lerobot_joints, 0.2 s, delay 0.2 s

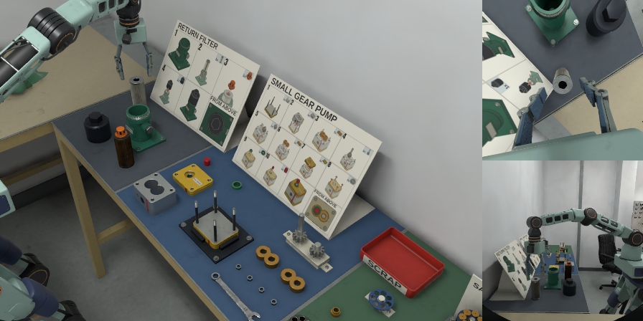R joints -4 63 36 44 -31 80 -36, 674 201 145, -1 2 -100, -90 43 2, 81. Torso joints 397. Base. Camera -114 -1197 1080, 51 56 -65, 74 -67 0
{"j1.pos": -4.1, "j2.pos": 63.4, "j3.pos": 36.3, "j4.pos": 43.9, "j5.pos": -31.3, "j6.pos": 79.9, "j7.pos": -36.2, "grip.pos": 58, "t1.pos": 396.7, "forward.pos": 0.0, "left.pos": 0.0, "turn_left.pos": 0.0}

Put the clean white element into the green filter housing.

{"j1.pos": -3.8, "j2.pos": 64.6, "j3.pos": 35.7, "j4.pos": 45.9, "j5.pos": -31.5, "j6.pos": 76.9, "j7.pos": -35.7, "grip.pos": 55, "t1.pos": 396.7, "forward.pos": 0.0, "left.pos": 0.0, "turn_left.pos": 0.0}
